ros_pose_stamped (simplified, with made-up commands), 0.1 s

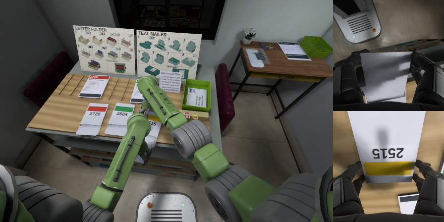R 552 79 31, 0 0 -100, 25 97 0, 117, tips 18 -67 147, 18 66 146, -18 67 146, -18 -67 146. L 325 151 29, -13 20 -97, 35 93 14, 91, tips 18 55 147, 18 -52 147, -18 -52 147, -18 54 147. Base. Head 0 55. Camera 104 1 727, 57 0 -82, 0 -100 0
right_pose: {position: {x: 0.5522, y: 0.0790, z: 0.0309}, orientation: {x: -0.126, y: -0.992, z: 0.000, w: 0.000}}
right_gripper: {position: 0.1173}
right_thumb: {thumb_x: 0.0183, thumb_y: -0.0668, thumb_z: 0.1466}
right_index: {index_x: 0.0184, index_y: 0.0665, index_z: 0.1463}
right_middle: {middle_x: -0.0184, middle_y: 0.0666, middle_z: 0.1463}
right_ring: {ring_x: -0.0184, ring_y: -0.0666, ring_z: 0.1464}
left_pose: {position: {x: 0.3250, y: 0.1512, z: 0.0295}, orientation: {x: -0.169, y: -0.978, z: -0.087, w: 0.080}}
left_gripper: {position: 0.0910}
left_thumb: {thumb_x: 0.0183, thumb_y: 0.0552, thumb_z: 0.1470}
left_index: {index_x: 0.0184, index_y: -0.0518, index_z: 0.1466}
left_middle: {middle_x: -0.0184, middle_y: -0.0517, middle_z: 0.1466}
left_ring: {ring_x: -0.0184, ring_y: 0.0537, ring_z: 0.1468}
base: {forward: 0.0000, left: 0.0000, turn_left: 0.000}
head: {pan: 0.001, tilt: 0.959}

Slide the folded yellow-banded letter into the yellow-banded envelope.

right_pose: {position: {x: 0.5517, y: 0.0785, z: 0.0296}, orientation: {x: -0.127, y: -0.992, z: 0.002, w: 0.002}}
right_gripper: {position: 0.1012}
right_thumb: {thumb_x: 0.0183, thumb_y: -0.0568, thumb_z: 0.1491}
right_index: {index_x: 0.0184, index_y: 0.0498, index_z: 0.1492}
right_middle: {middle_x: -0.0184, middle_y: 0.0489, middle_z: 0.1492}
right_ring: {ring_x: -0.0184, ring_y: -0.0488, ring_z: 0.1494}
left_pose: {position: {x: 0.3331, y: 0.1471, z: 0.0281}, orientation: {x: -0.159, y: -0.981, z: -0.084, w: 0.074}}
left_gripper: {position: 0.0761}
left_thumb: {thumb_x: 0.0183, thumb_y: 0.0482, thumb_z: 0.1474}
left_index: {index_x: 0.0184, index_y: -0.0445, index_z: 0.1471}
left_middle: {middle_x: -0.0184, middle_y: -0.0447, middle_z: 0.1472}
left_ring: {ring_x: -0.0184, ring_y: 0.0457, ring_z: 0.1472}
base: {forward: 0.0001, left: 0.0002, turn_left: 0.000}
